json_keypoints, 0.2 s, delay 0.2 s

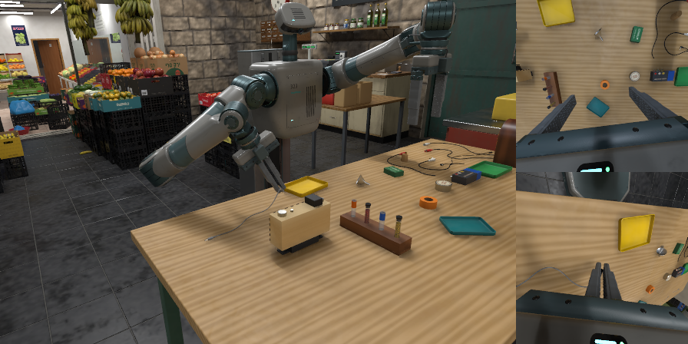R 385 -385 68, 22 44 -87, 22 85 48, 6. L 655 -71 270, 0 0 -100, 0 100 0, 128. Base. Camera 1100 -1060 479, -72 60 -34, 65 76 -4
{"right": {"points": [358.7, -437.3, 172.8, 381.8, -396.0, 61.7, 387.7, -373.5, 74.5]}, "left": {"points": [655.0, -71.7, 390.1, 654.8, 2.7, 270.3, 654.8, -145.3, 269.9]}, "base": [0.0, 0.0, 0.000]}

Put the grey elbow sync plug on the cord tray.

{"right": {"points": [364.9, -367.2, 175.5, 360.2, -327.7, 61.9, 365.3, -309.9, 69.6]}, "left": {"points": [655.4, -71.5, 389.8, 655.2, 2.7, 269.9, 655.3, -145.3, 269.7]}}
